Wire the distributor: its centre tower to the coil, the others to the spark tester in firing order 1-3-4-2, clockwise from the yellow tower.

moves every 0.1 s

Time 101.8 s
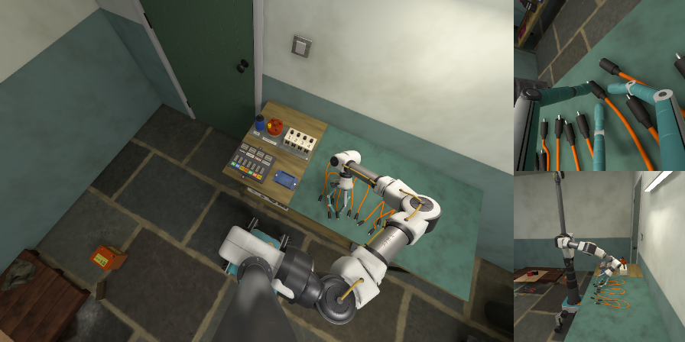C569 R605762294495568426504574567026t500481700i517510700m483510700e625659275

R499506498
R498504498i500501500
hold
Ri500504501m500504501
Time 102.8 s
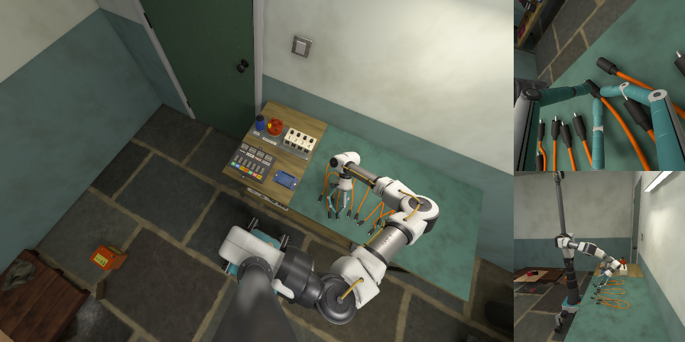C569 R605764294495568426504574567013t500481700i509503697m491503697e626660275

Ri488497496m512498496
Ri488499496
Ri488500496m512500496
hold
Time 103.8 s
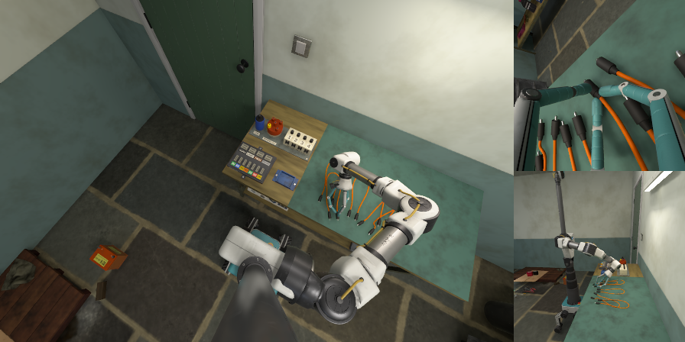C569 R605764294495568426504574568012t500480700i508501696m491501695e625660275

Ri483496494m517497494
Ri483497494
hold
hold
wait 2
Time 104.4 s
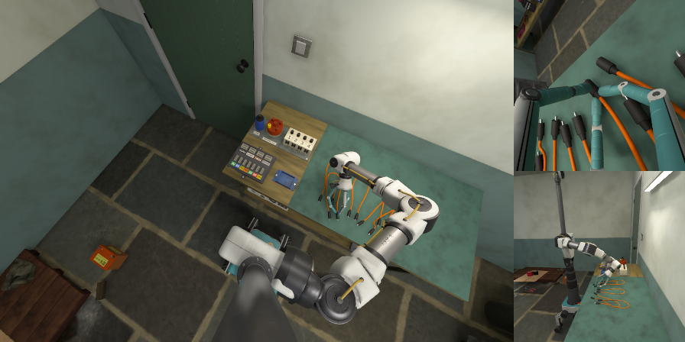C569 R605764294495568426504574568012t500480700i508500696m491500696e625660275

R499494500502498500500
R499489500504495501500
R498479501508491503500e509481489
R496470502511487505500e513471481
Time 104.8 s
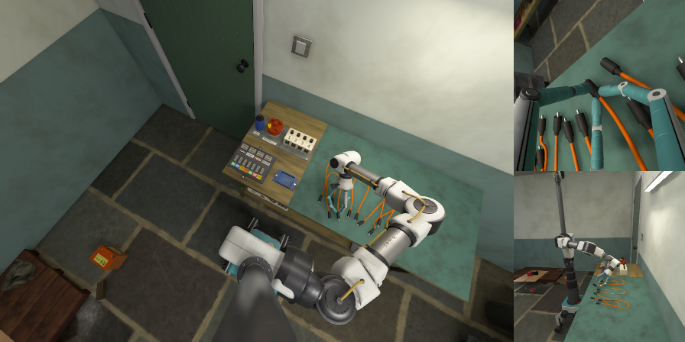C569 R605762294498570429500571570012t500480700i508500696m491500696e627657273

R491459503513484506500
R486451503514483507500
R480445504515482507500
R477442504515482508500
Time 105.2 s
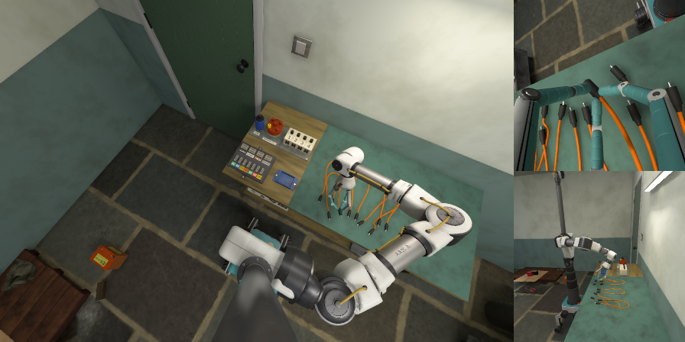C569 R601747297505582443479557579012t500480700i508501696m491501696e631646266

R475440504515481507500e510466471
R475440504515481508500e508467471
R475440504515481507500e506468472
R475440504515481508500e505471471
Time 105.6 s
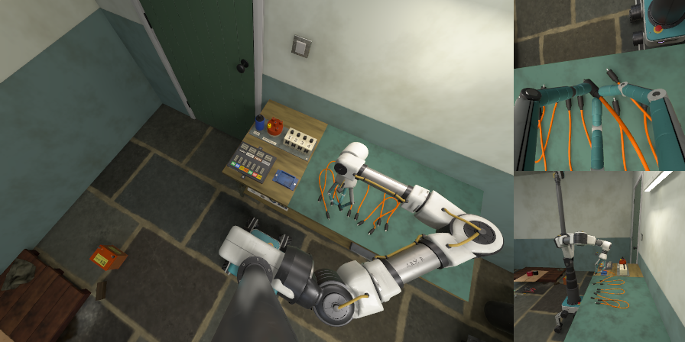C569 R594728300509591459458541581012t500480700i508501696m491501696e634635257

R474440504515481507500
R475440504515481507500
R475440504515481507500
R476440504515482508500
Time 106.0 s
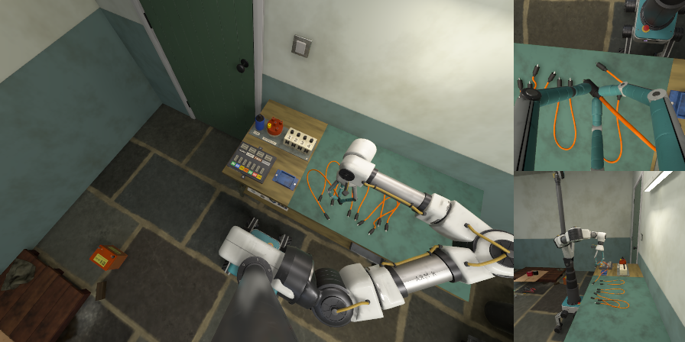C569 R588712302508596475441525577012t500480700i508501696m491501696e635626248

R476441504515482508500e502481470
R477442505515482508500e501482471
R481448511515485507500
R486456521514489508500
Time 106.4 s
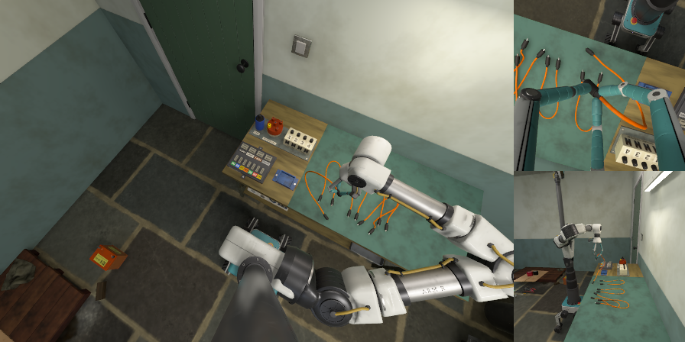C569 R580694305503600493425507566012t500480700i508501696m491501696e635620240

R496470535513497508500
R505482549511504509500
R512492559510510510500e502510508
R515498564510512510500e501511512
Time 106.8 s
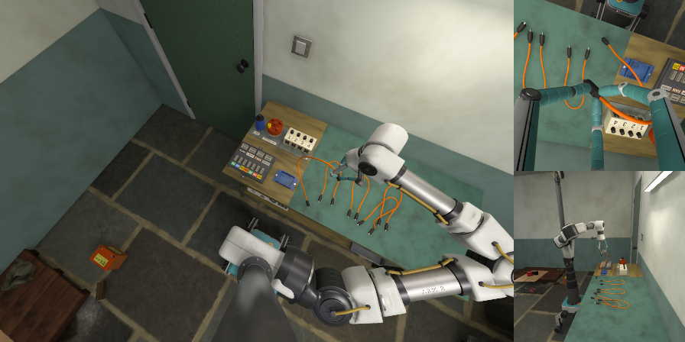C569 R581687322493599507427490568012t500480700i508501696m492501696e635621240

R513503565511512510500e501513514
R508508562511511510500e501516516
R497516555511509510500e502519515
R486526547511505510500e502522515
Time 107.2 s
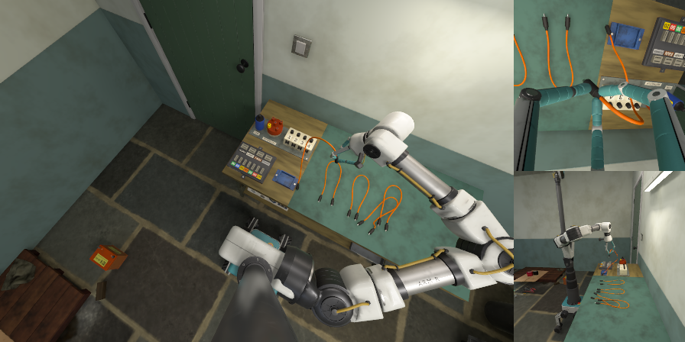C569 R582690342483597519437474574012t500480700i508501696m491501696e635625246

R472536538511502509500
R463542532512499509500
R457546529512497509500
R456547528512496510500
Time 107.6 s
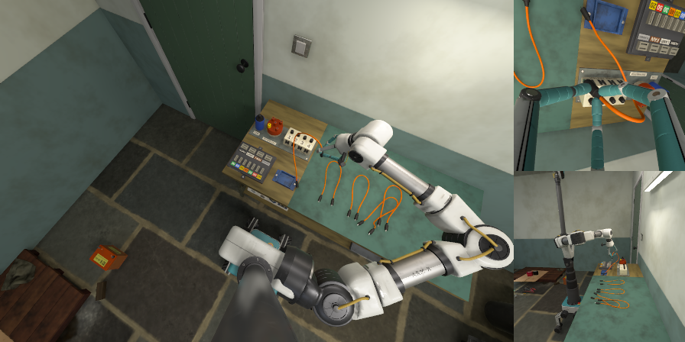C569 R571703354474592530440460569012t500480700i508501696m491501696e635633252

R457547527511497510500e500534516
R460545527511499509500
R468538526510504508500
R477531526509510506500
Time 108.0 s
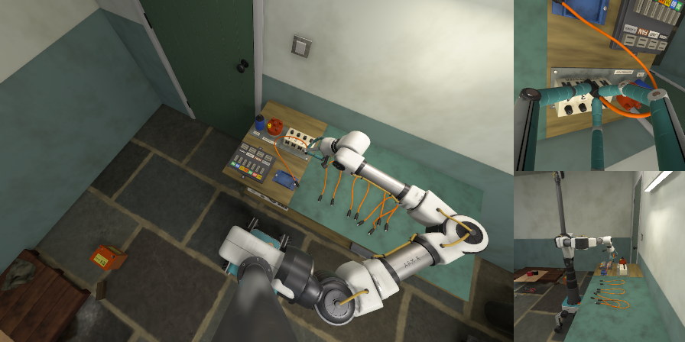C569 R559717363465585540444447564012t500480700i508501696m492501696e635643258

R487522525508516505500
R494516524507521503500
R499511524506523503500
R501509524505525502500
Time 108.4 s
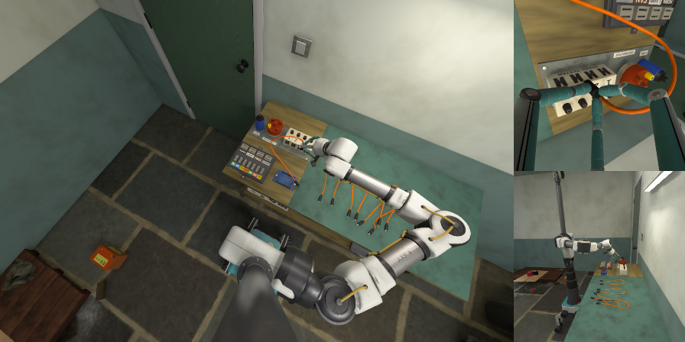C569 R558722371471581551459441570012t500480700i508501696m492501696e633652262

R502508524505524502500
R501508523505523502500
R500506519504519502500
R500504514503514502500
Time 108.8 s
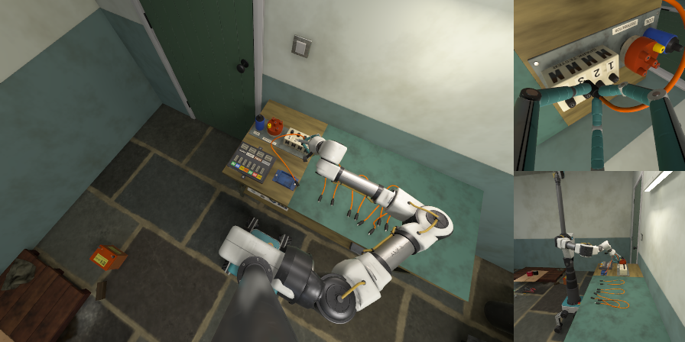C569 R560725380484578561480437575012t500480700i508501696m492501696e631660267

R500501508502509501500
hold
hold
hold
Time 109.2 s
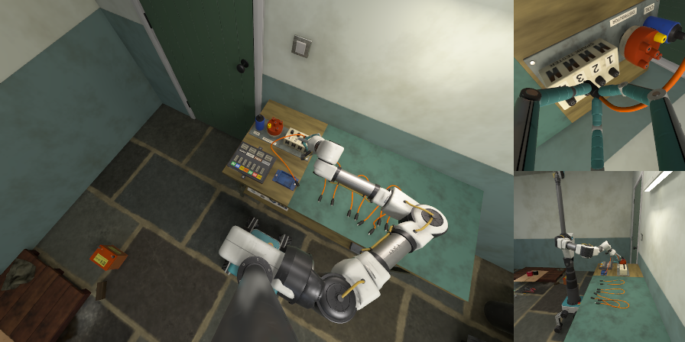C569 R560725382487577563485436575012t500480700i508501696m492501696e630662268

hold
hold
hold
hold
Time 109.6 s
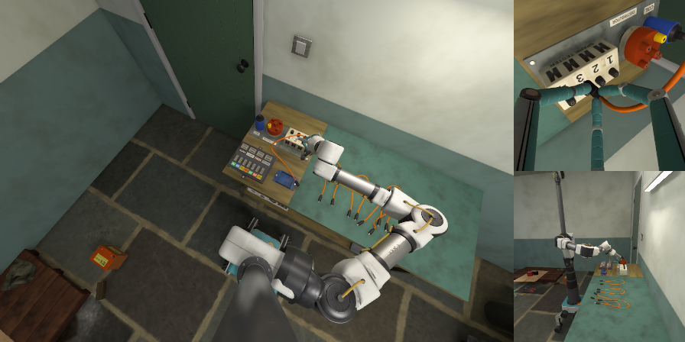C569 R560725382487577563485436575012t500480700i508500696m492501696e630662268

R501500504500500501500e501497499
R504500510500500502500
R509500519499500504500
R512501525499500505500
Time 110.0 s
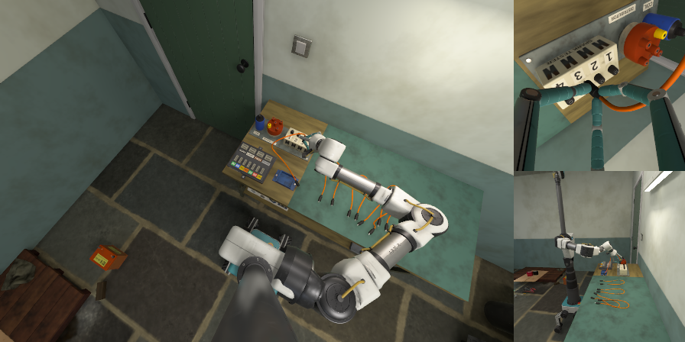C569 R562726385485577562486436576012t500480700i508500696m492501696e629661269

R513502527499500505500
R513504526500500504500
R510505522500500503500
R508506517
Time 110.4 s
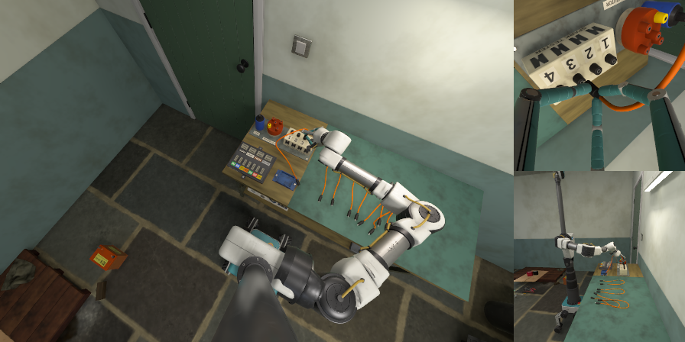C569 R566727393482576562489436576012t500480700i508500696m492501696e628662271

R505505512
R503503508
hold
R500500501
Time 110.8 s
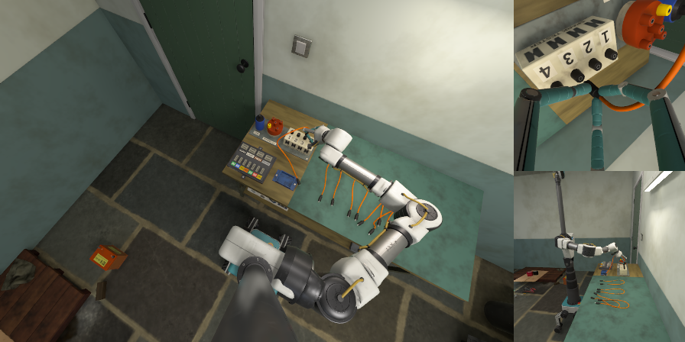C569 R567729396481576562489436576012t500480700i508500696m492501696e627662272

hold
hold
hold
hold
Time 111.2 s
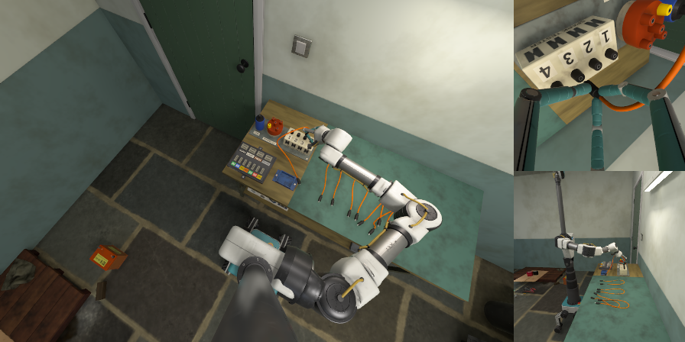C569 R568729396481576562490436576012t500480700i508500696m492501696e627662272

hold
hold
hold
hold
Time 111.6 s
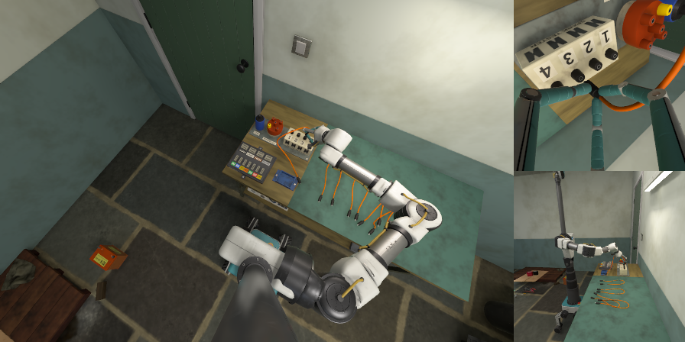C569 R568729396481576562490436576012t500480700i508500696m492501696e627662272

hold
hold
hold
hold
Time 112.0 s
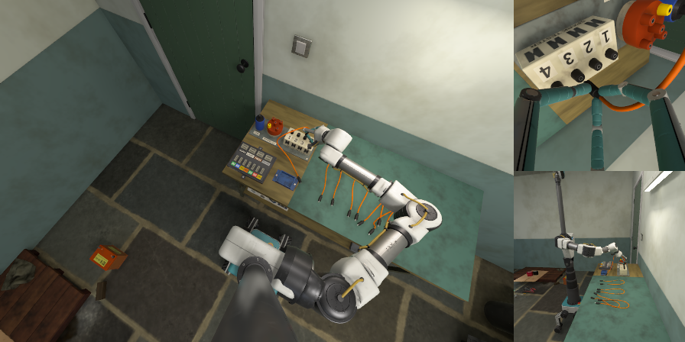C569 R568729396481576562490436576012t500480700i508500696m492501696e627662272

hold
hold
hold
hold
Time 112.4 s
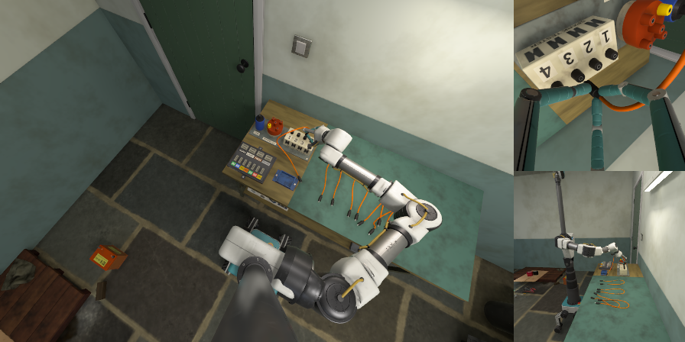C569 R568729396481576562490436576012t500480700i508500696m492501696e627662272

hold
hold
hold
hold
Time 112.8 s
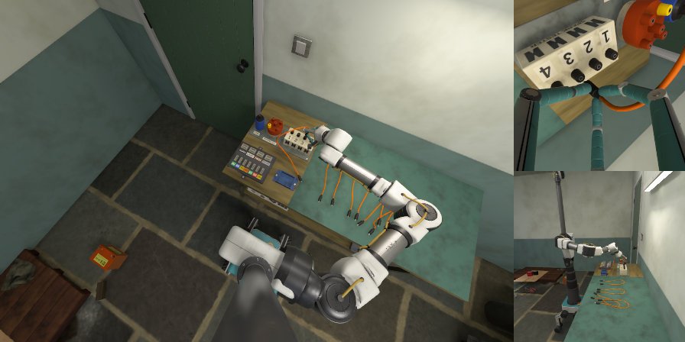C569 R568729396481576562490436576012t500480700i508500696m492501696e627662272

hold
hold
hold
hold
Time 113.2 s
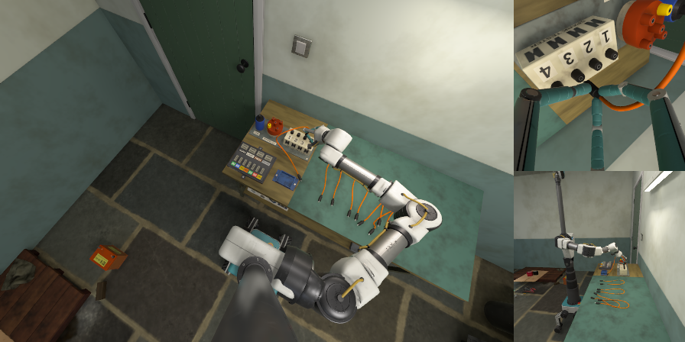C569 R568729396481576562490436576012t500480700i508500696m492501696e627662272

hold
hold
hold
hold
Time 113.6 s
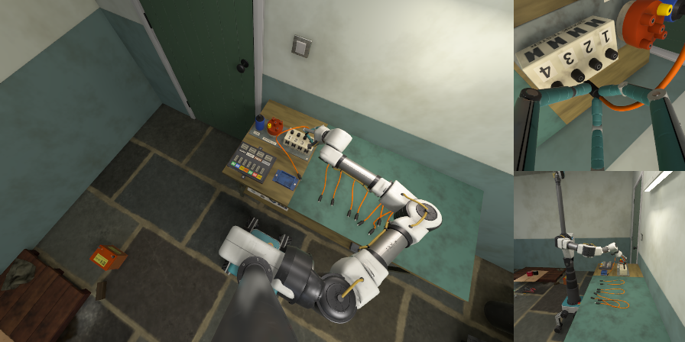C569 R568729396481576562490436576012t500480700i508500696m492501696e627662272

hold
hold
hold
hold
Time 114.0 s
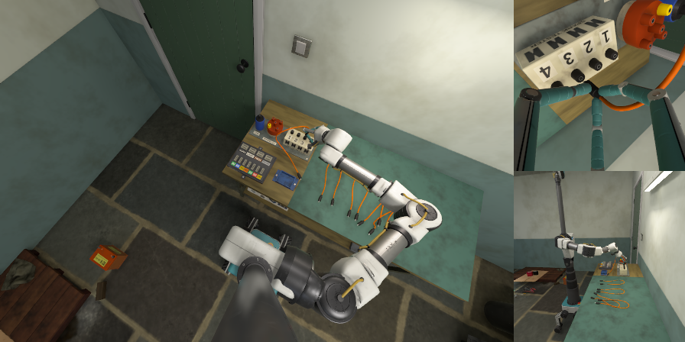C569 R568729396481576562490436576012t500480700i508500696m492501696e627662272

hold
hold
hold
hold
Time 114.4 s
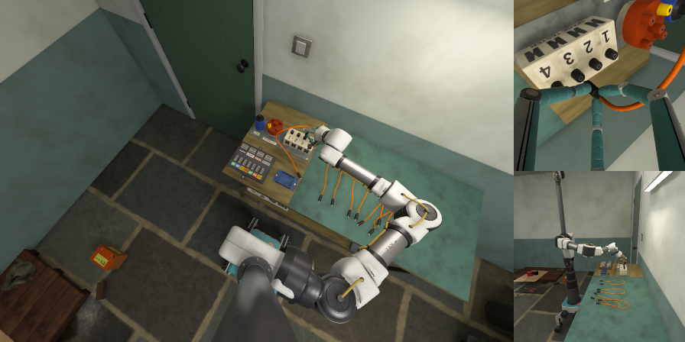C569 R568729396481576562490436576012t500480700i508500696m492501696e627662272

hold
hold
hold
hold
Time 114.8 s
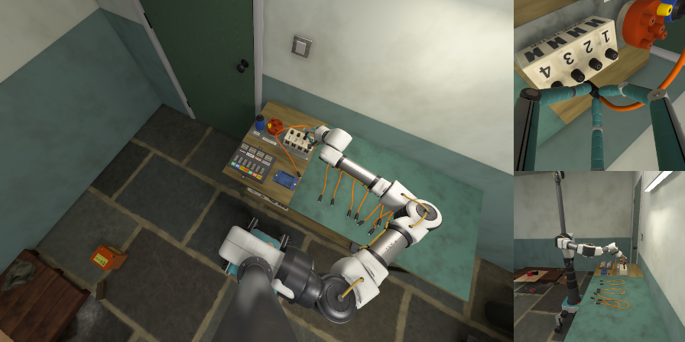C569 R568729396481576562490436576012t500480700i508500696m492501696e627662272

hold
hold
hold
hold
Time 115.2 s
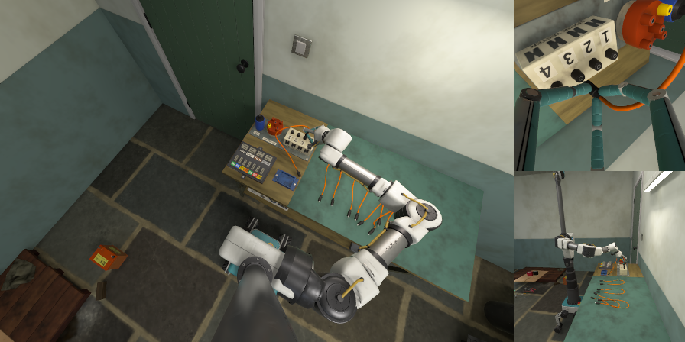C569 R568729396481576562490436576012t500480700i508500696m492501696e627662272

hold
hold
hold
hold
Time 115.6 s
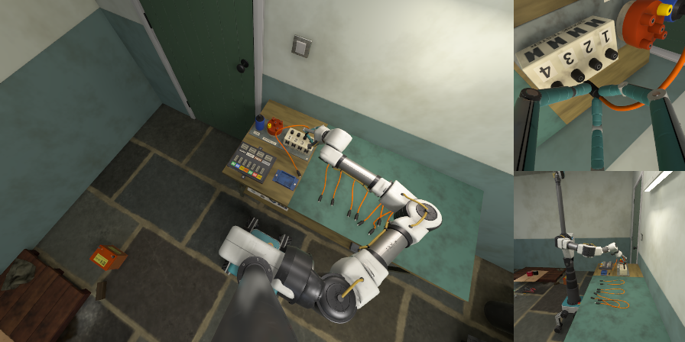C569 R568729396481576562490436576012t500480700i508500696m492501696e627662272

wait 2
R498503500
R499506500500500501500e501502498
R499509500e501505497
R499508499e501503498
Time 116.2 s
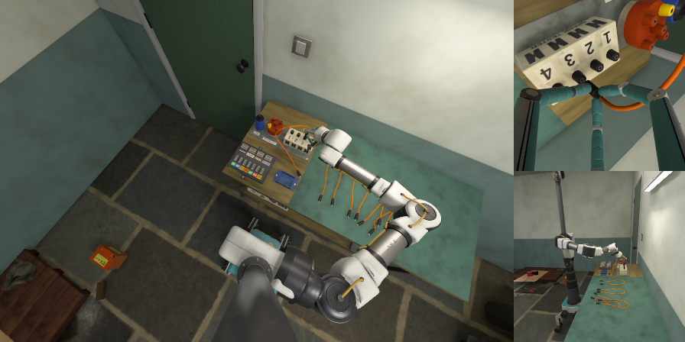C569 R568730396481576562490436576012t500480700i508500696m492501696e627663272

R499506499
hold
hold
hold
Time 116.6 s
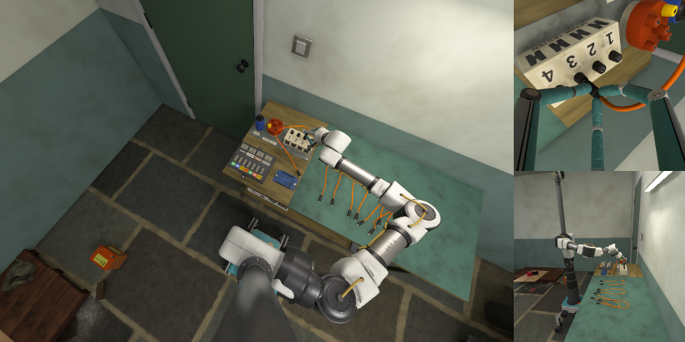C569 R568732396481576562490435576012t500480700i509501696m492501696e627663272

R499504499
R499508498
R499511497500500500500
R500513496
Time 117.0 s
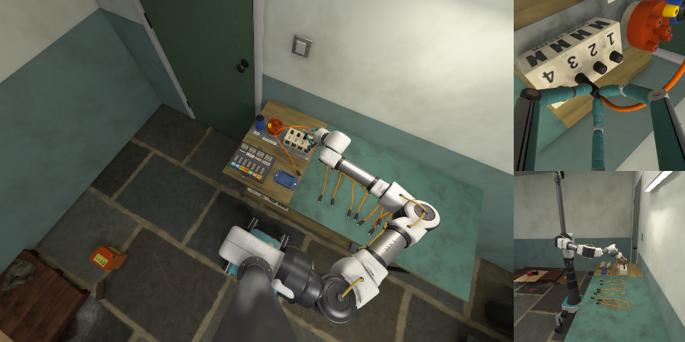C569 R568732396481576562490435575012t500481700i509502696m492502696e627664272

R500516496
R501517496
R500516497i481493493m515492494
Rm514490494
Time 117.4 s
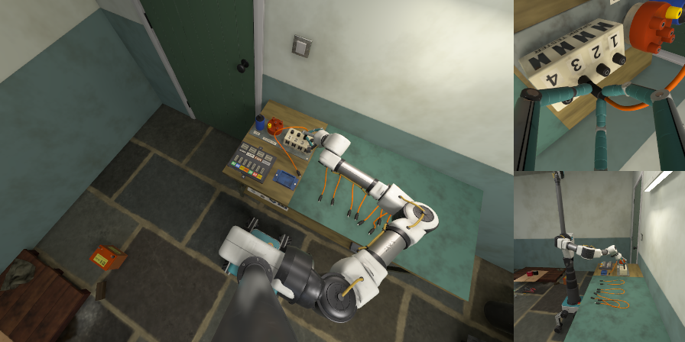C569 R568734396480575563490434575014t500481700i511505696m494507696e628666272

Ri480492493m515491494
Ri481493493
hold
hold
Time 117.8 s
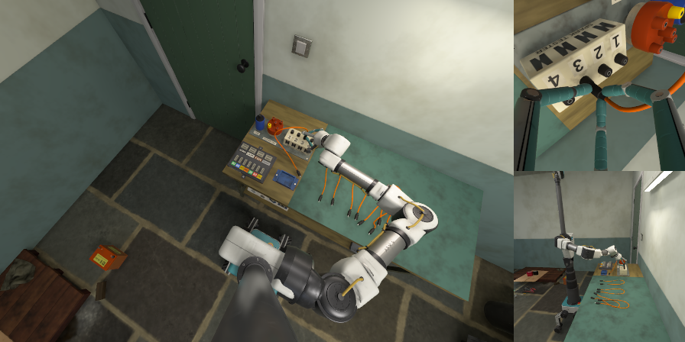C569 R568735396480575563490434575014t500481700i511505696m494507696e628667272

R499507500
R498505501
R498499503
R497493504
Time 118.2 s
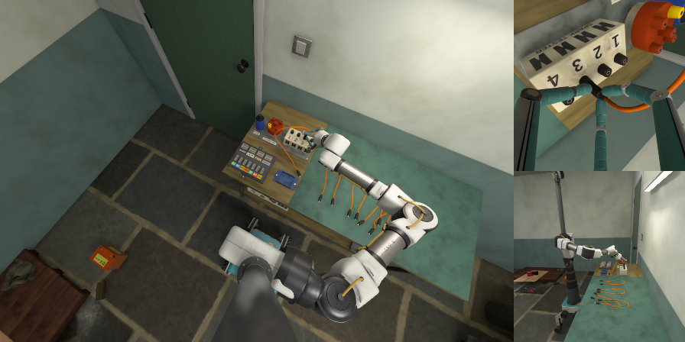C569 R568735396480575563490435575013t500481700i510504696m493506696e627666272

R497493504
hold
R498496501
hold
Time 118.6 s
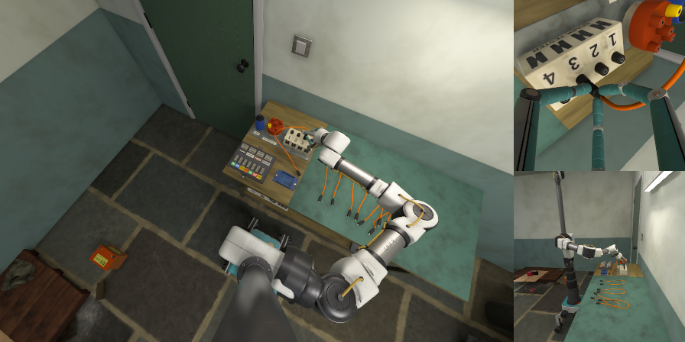C569 R568734396481576562490436576012t500480700i509500696m493501696e627665272

hold
Rt500502499i498505501m501504501
Rt500501499i509513504m488511504
Ri510514505m487512505
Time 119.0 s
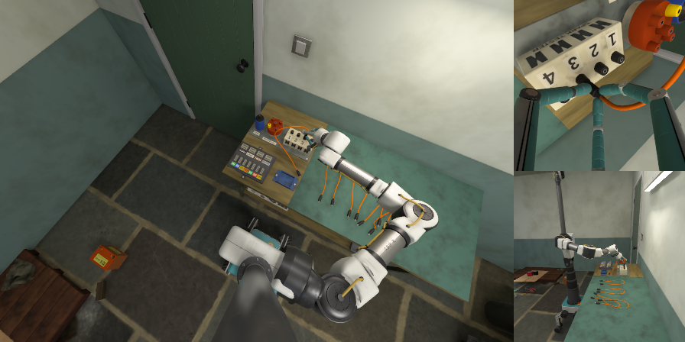C569 R567733396481576562490435576015t500480700i511504697m490505697e626665272

Rt500501500i510511504
R499499497i502501501m498500501
R499498494i498497499m503497499
R499495490
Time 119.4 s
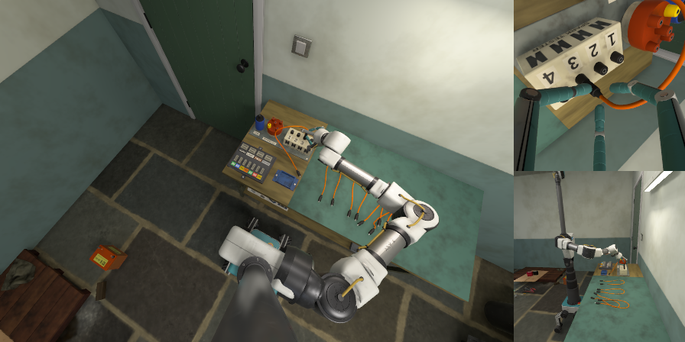C569 R567733395481576562490435576029t500481700i518512701m481511700e627665272

R498492485
R496486480e509491487
R492480477
R490474477t500499500
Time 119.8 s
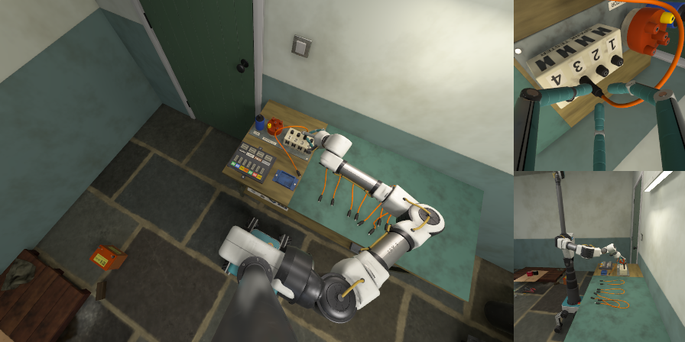C569 R567730390481576562490435576026t500481700i517510700m483510700e629663268

R489470478
R490472483
R492477487
R494486493
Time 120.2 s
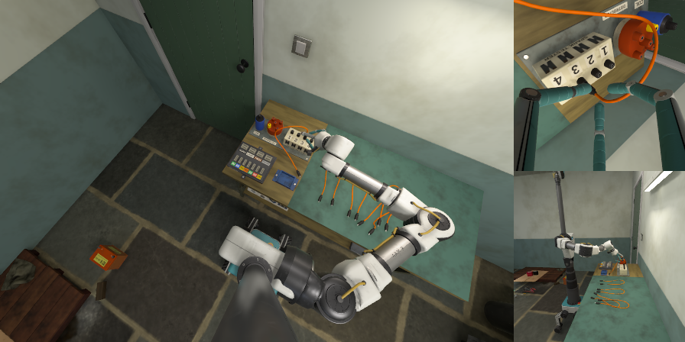C569 R564722385481576562490435576027t500480700i517510700m483510700e631659266

hold
hold
hold
hold
R497500495498500498500
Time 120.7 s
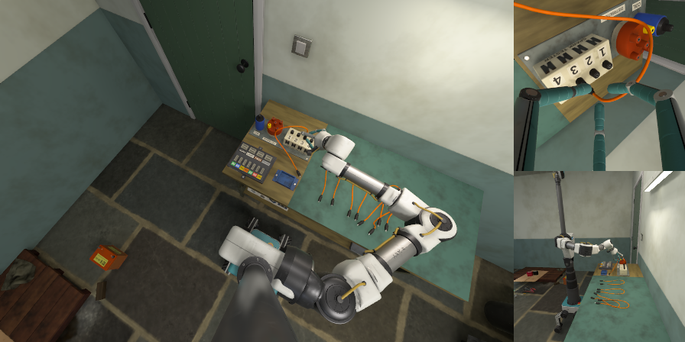C569 R564720384481576562490435576027t500480700i517510700m483510700e632658265

R495503490495500497500
R491506481490499494500
R488510474485499491500
R485514468481498488500e489475520
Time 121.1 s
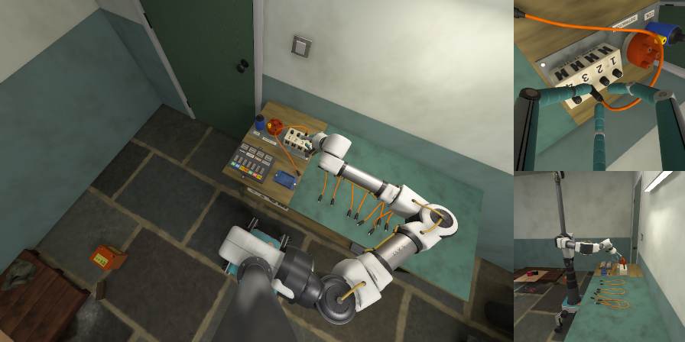C569 R562723378485583553486445582027t500480700i517510700m483510700e630656268

R484516465479498487500e484474526
R484517463478498486500
R484517462478498486500
R484517462478498486500
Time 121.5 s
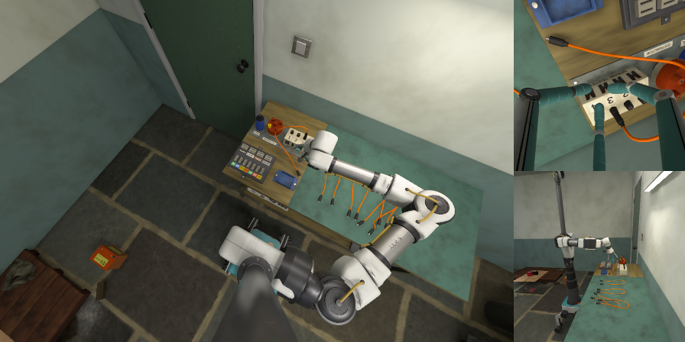C569 R558729365497595532477468592027t500480700i517510700m483510700e625648276

R483518462478498486500
R483519464477498486500
R484520468477498486500
R485522477477498486500e460497539
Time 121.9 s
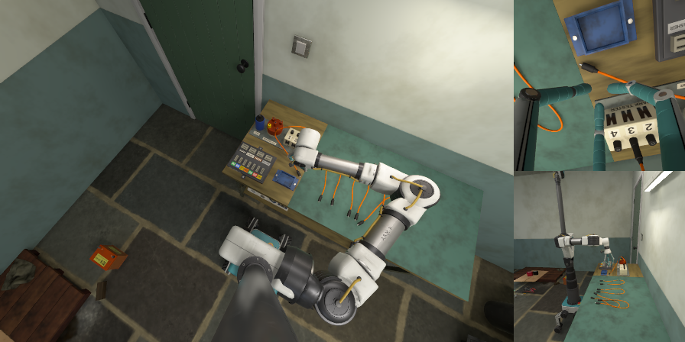C569 R555735353510599512473491596027t500480700i517510700m483510700e616645287

R487524486478499486500e454501541
R488527497478499486500
R489529506478498486500
R491530510479498486500
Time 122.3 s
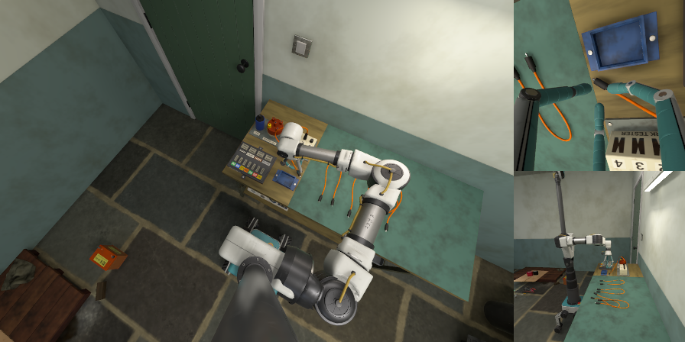C569 R552745349526595485472523593027t500480700i517510700m483510700e600646300

R491529511480498487500
R493523509484499490500
R494517506489499493500
R497509503494499496500
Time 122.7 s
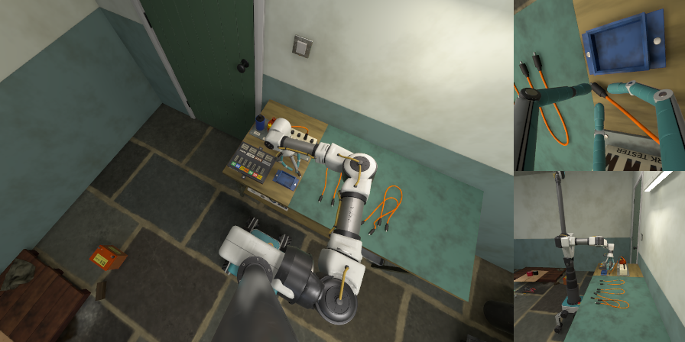C569 R552751350536588470474541588027t500480700i517510700m483510700e584654309

hold
R499500500
hold
hold
R500501499
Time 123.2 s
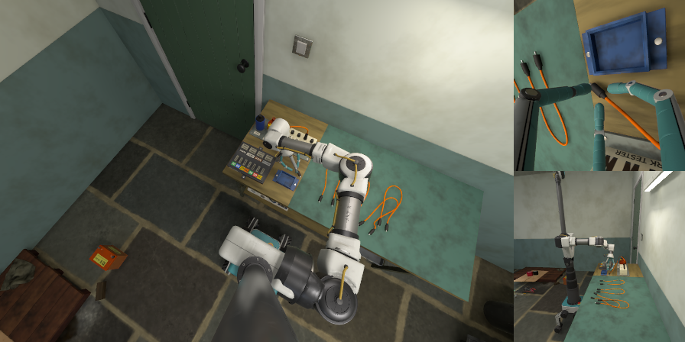C569 R551752351538587468474543586027t500480700i517510700m483510700e582656310

R502503499
R506506498
R509508498500500499500
R511511498
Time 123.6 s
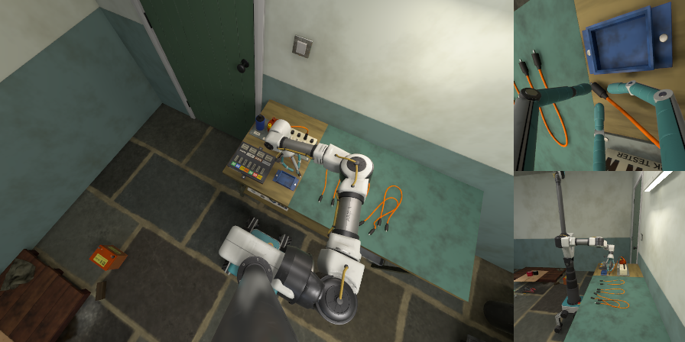C569 R554754350538587468474543586027t500480700i517510700m483510700e583656310

R510513498
R508513500500499500500
R505512501
R503511502
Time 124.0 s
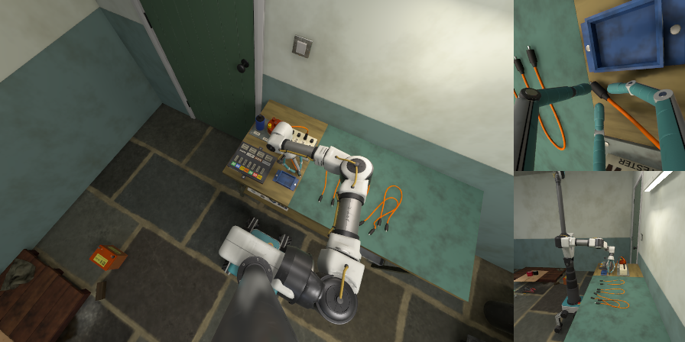C569 R556759350538587468474543586027t500480700i517510700m483510700e584659309

R502510502
R500508502
R500505501
hold
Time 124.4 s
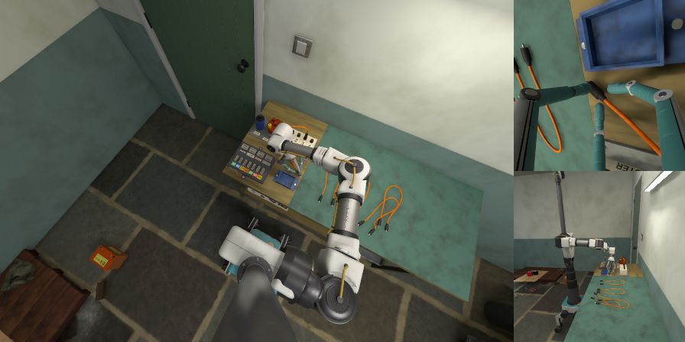C569 R557762351538587468474543586027t500480700i517510700m483510700e583661309

hold
hold
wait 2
Ri483490494m517490494
hold
